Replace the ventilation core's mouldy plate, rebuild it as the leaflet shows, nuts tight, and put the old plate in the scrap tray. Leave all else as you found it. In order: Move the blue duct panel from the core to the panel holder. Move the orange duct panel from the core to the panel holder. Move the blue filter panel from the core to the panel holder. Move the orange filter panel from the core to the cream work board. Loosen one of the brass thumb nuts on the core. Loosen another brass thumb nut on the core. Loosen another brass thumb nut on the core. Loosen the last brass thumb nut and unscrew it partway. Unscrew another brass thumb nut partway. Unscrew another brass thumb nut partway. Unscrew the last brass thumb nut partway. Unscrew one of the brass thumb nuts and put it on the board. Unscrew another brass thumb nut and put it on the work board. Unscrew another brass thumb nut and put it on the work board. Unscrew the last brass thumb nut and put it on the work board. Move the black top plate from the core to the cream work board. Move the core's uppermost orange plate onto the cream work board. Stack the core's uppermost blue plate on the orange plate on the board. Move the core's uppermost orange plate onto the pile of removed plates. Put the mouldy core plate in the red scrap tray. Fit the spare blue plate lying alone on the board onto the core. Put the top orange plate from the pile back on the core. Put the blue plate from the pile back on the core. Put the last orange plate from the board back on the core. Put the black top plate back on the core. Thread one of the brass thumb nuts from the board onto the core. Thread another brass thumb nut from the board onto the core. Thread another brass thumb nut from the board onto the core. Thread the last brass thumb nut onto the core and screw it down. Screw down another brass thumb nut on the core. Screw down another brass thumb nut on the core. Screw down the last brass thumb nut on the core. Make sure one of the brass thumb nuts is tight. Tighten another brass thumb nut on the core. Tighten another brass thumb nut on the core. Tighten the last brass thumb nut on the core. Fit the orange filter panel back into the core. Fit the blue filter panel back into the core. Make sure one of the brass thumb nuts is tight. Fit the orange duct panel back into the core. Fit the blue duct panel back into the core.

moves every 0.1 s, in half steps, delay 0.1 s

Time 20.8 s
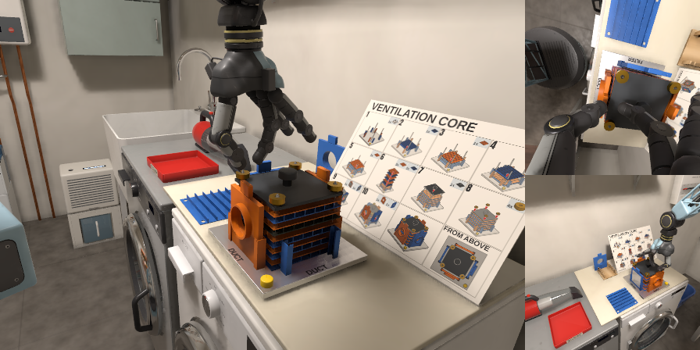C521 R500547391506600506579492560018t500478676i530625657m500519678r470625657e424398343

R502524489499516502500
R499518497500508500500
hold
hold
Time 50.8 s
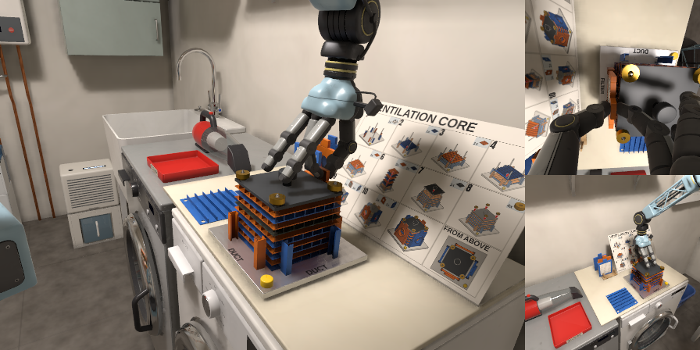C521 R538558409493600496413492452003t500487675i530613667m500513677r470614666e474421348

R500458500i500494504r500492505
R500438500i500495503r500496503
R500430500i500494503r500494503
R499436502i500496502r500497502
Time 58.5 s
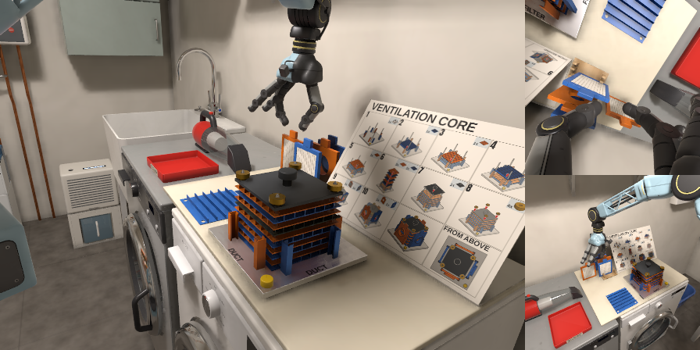C521 R530549479494600505426492567034t500470675i530624657m500527678r470618663e470436389

R487494430499596502500
R489494431497596501500
R488494433497596501500r500506495
R487492435497596501500r500506495
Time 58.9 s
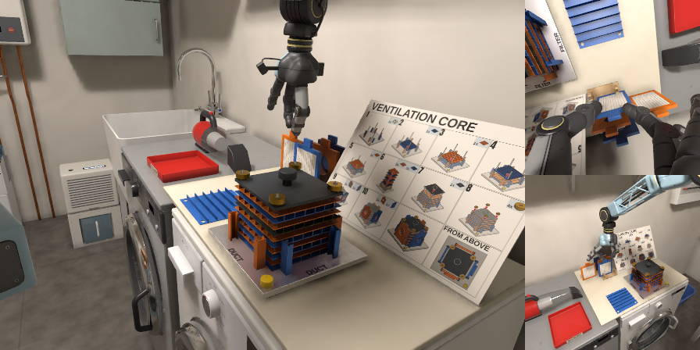C521 R527548465499600508489492599034t500470675i530624657m500527678r470615665e459424383

R488494433496596502500
R488496433498596503500r500505496
R488496433499596502500r500505496
R488494433496596502500r500505496e453480501
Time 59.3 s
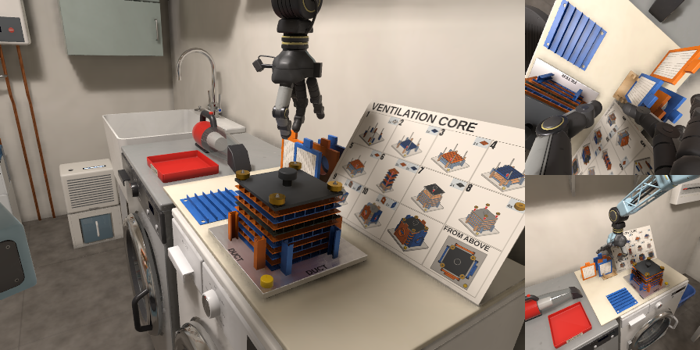C521 R525547450503600506558494581034t500470675i530624657m500527678r470619662e448417381

R488496433496596502500r500504496e457484503
R490498434498596503500e462484499
R489496431499596502500r500503497
R489496431499596502500r500505496
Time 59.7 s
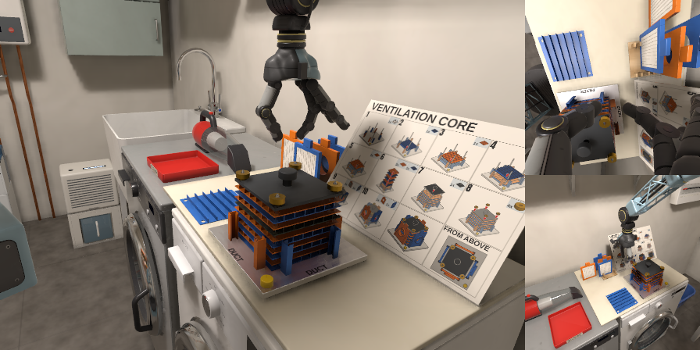C521 R523546436504600502597495522034t500470675i530624657m500527678r470621660e439413380

R488500433498596503500
R489498431498598503500r500503497
R489498431499600502500
R487498430499600502500
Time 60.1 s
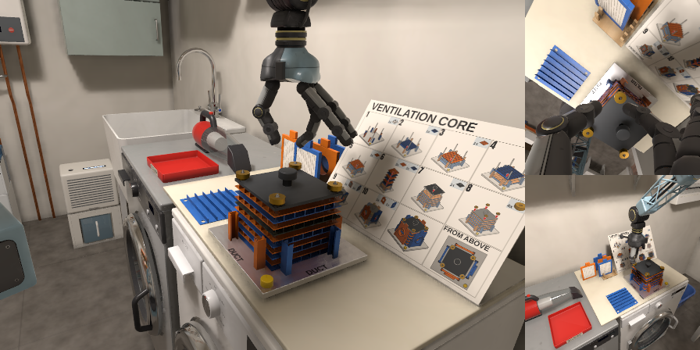C521 R520545421503600499587497451034t500470675i530624657m500527678r470625656e433410378

R488500428501602503500
R491500428501602503500
R490500429501600503500
R490500429499600502500
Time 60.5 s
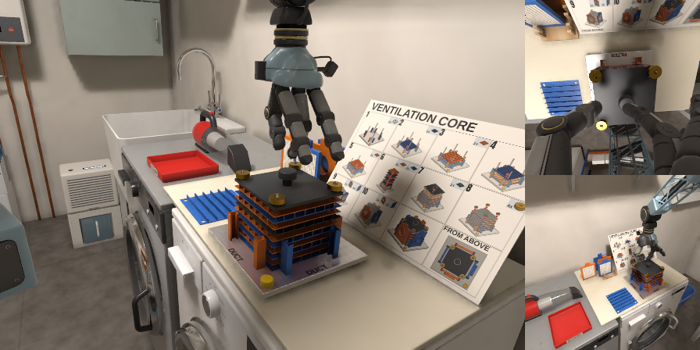C521 R518545405501600499529499404034t500470675i530624657m500527678r470625656e428408376

R488502428499600502500
R488502428500600500500
R489504431500600500500
R490510434500596500500e486504517
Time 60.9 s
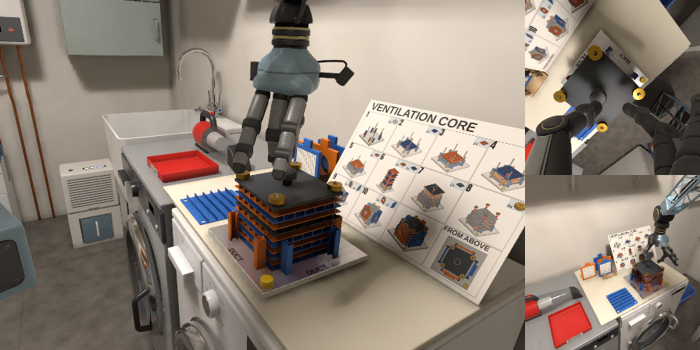C521 R515545390500600500455500410034t500470675i530624657m500527678r470625656e424406375

R491516444499584502500
R493520457499570502500
R497522473498548499500
R499526490498522499500
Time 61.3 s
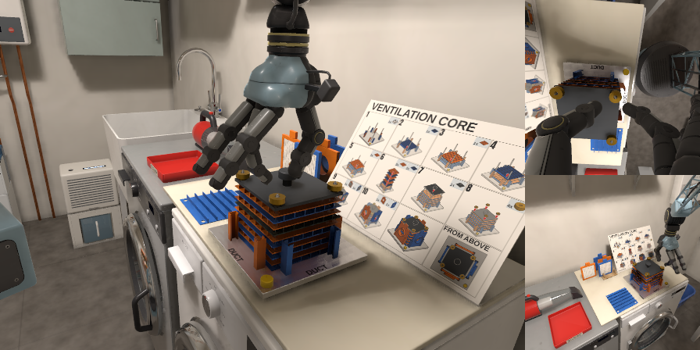C521 R514548378499600501411500455034t500470675i530624657m500527678r470625656e422408378

R498522499500506500500
hold
hold
R500498500
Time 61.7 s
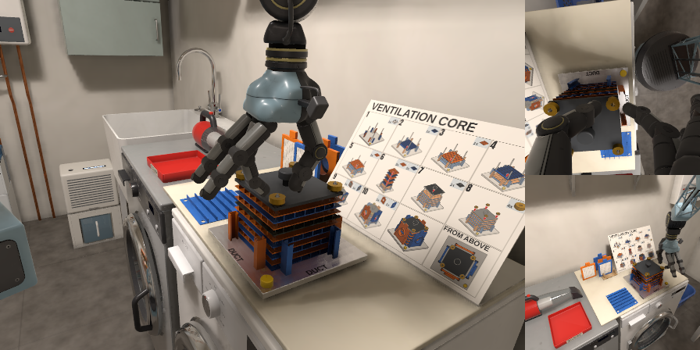C521 R513552376500600501406500465034t500470675i530624657m500527678r470625656e424409382

hold
R499508502
R497520505
R499526506
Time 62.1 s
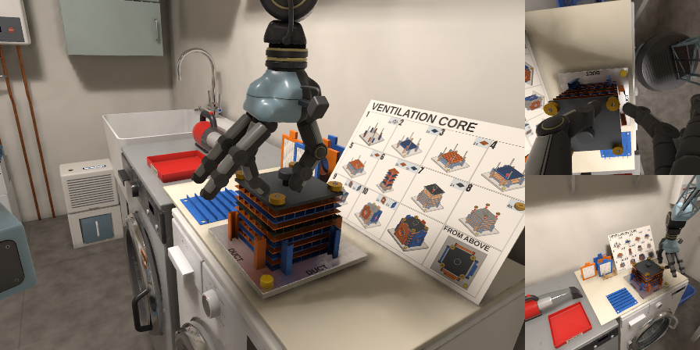C521 R513553377500600501407500465034t500470675i530624657m500527678r470625656e424410382

R501526503
R500518500
hold
Rt500500501
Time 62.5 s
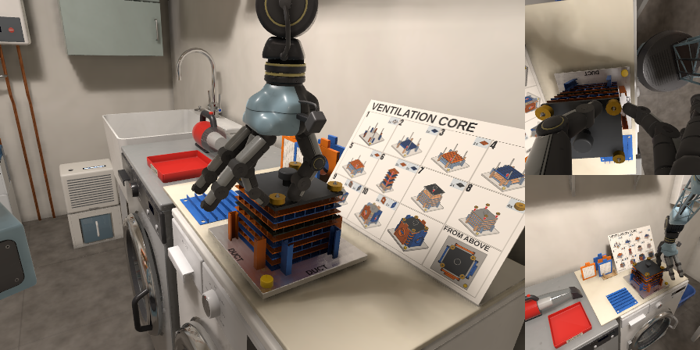C521 R513557377500600501407500465034t500470675i530624657m500527678r470625656e426411384

hold
Rt500498501m500501500
Rt500502501m500497501
R498506499497500501500t500504501m500496501
Rm500496500
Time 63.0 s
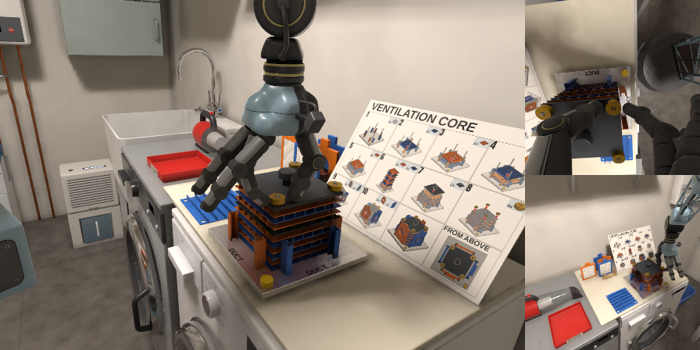C521 R513557377501600501407501464034t500470675i530624657m500527678r470625656e426411384

R497506498t500504500m500494500
Rt500506500m500499500
hold
Rm500500499
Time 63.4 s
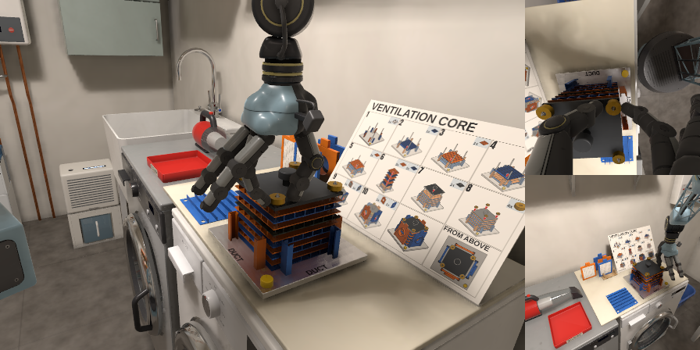C521 R513557377502600500407502464029t500472676i530624657m500524679r470625656e425411384

Rt500506500
hold
Rt500506500
Rt500506500
Rt500506500
Rt500504500
Rt500516493i500497503m500476491r500496504
Rt500529485i500493506m500457478r500493506
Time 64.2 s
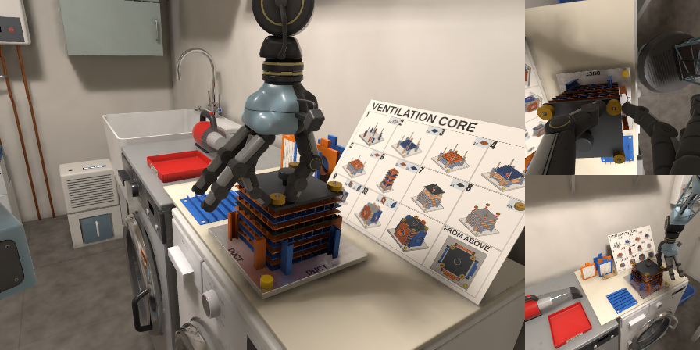C521 R513557377502600500406502465025t500477677i530624657m500526678r470625656e425411384

R497508498498494503500t500538478i500493506m500446466r500493506
R496506500498486503500i500492506r500492506
R496506500498474503500t500536480i500492506r500492506
R496506500498462503500i500492506r500492506
